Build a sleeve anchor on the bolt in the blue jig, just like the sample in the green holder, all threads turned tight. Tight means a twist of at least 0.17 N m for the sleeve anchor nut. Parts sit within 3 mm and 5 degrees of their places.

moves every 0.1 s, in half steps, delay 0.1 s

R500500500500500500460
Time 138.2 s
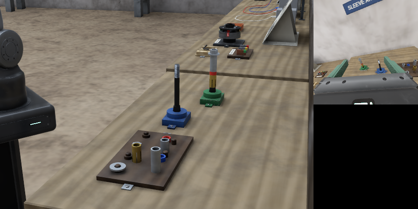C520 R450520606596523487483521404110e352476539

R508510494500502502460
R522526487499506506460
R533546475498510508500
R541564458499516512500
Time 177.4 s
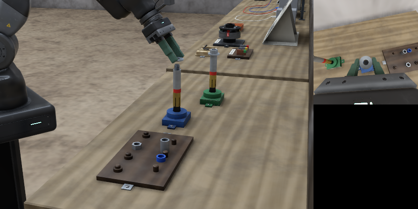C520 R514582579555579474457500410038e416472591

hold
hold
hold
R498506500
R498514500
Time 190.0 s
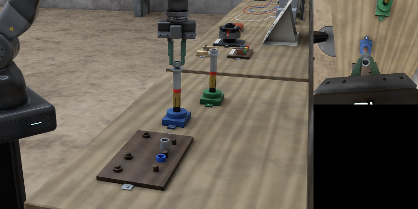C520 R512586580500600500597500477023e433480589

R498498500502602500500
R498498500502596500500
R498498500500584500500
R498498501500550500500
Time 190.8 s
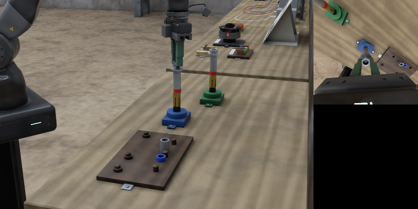C520 R513586580500600499534499406023e433480589

hold
hold
R498498501500500500500
hold
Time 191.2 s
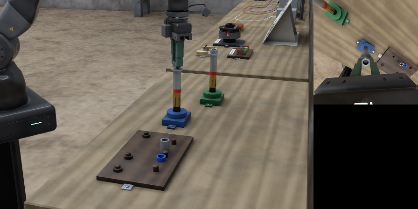C520 R513586580500600500534500406023e433480588

hold
hold
hold
R498498500500480500500
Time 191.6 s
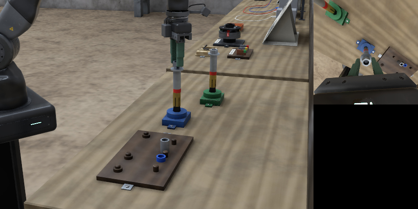C520 R513586580500600500534500406034e433480589

R498498500500442500500
R498500500500414500500
R496500499500400500500
R496498499502394500500
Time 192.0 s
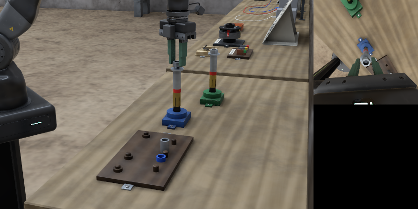C520 R513586580500600499574500432034e433480589

R498498500502392500500
R498498500500394500500
R498498500500394500500
R498498500500392500500
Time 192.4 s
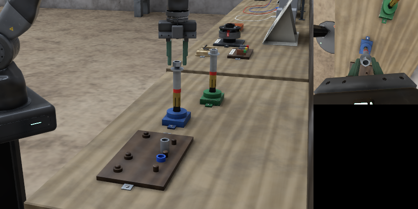C520 R512586580500600500600500508034e433480588

R498500500500392500500
R498500500500394500500
R498498500500394500500
R496498499500392500500
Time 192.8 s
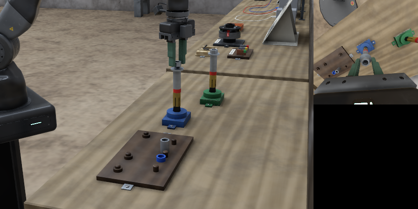C520 R513586580500600500562500579034e433480589

R496498499500392500500
R498498500500394500500
R498498500500394500500
R498500500500392500500
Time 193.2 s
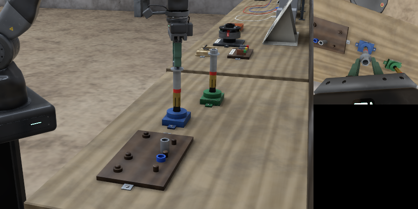C520 R512585580500600500474500597034e433480588

R498500500500392500500
R498498500500394500500
R498498501500394500500
R496498499500392500500
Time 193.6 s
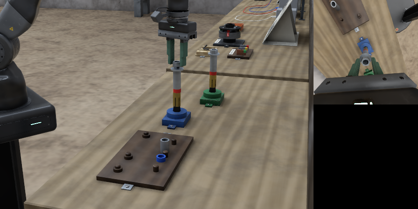C520 R512586580500600500411500547034e433480588

R496498499500392500500
R498498500500394500500
R498500500500394500500
R498500500500396500500
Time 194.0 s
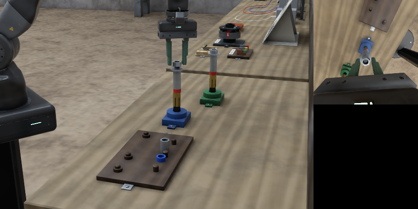C520 R512586580500600500403500476034e433480588

R498498500500404500500
R498498500500428500500
R498498500500466500500
hold
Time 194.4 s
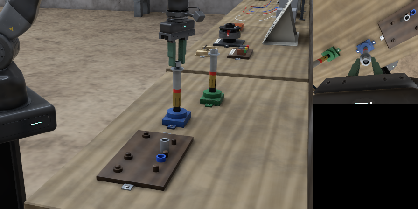C520 R512586580500600500435499424034e433480589

hold
R496498499500502498466
hold
R498500500500500500500
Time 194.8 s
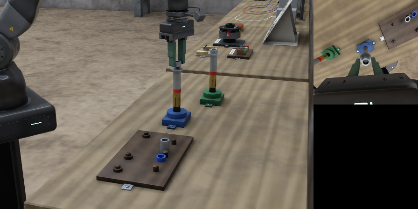C520 R512585580500600500435500424034e433480588

hold
R498500501
hold
R498500500500520500500
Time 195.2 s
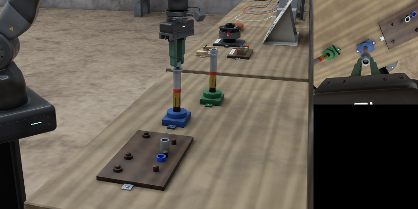C520 R512585580500600500435500424023e433480589

R498500500502558500500
R498500500502588500500
R498500500500600500500
R498500500500604500500
